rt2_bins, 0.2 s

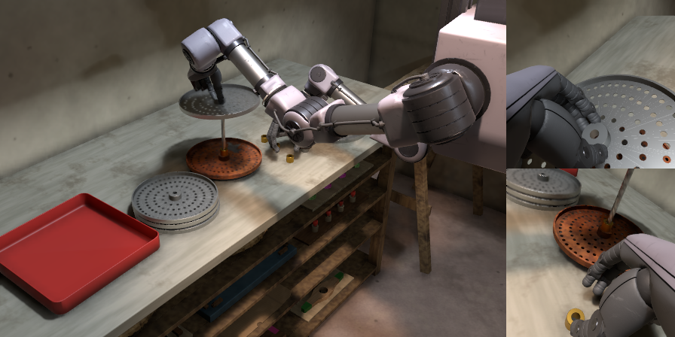R 548 -117 43, -18 26 -95, 81 59 1, 40, tips 15 19 125, 23 75 126, 5 73 125, -11 40 66, -27 38 59. L 684 17 220, -15 -25 -96, -81 58 -3, 23, tips 15 -27 124, 22 -65 126, 5 -64 125, -12 -43 56, -28 -40 51. Base. Camera -219 1122 866, 50 -69 -52, -82 -58 -1

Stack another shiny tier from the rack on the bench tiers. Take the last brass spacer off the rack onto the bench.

0 149 136 139 128 128 128 146 128 128 128 128 128 128 128 129 128 128 128 128 128 128 128 123 158 128 128 128 128 235 128 128 128 128 128 128 128 128 128 128 128 128 128 128 128 128 128 128
